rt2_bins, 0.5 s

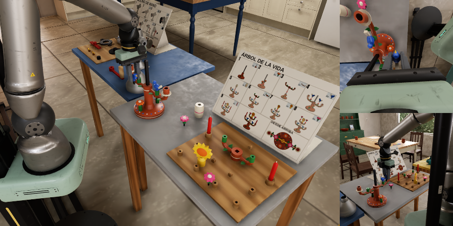R 338 257 1016, 1 -1 -100, -84 -54 0, 21. Base. Camera 372 -649 1514, 9 79 -60, 99 -12 -1

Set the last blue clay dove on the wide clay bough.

0 138 211 118 127 128 130 217 128 128 128
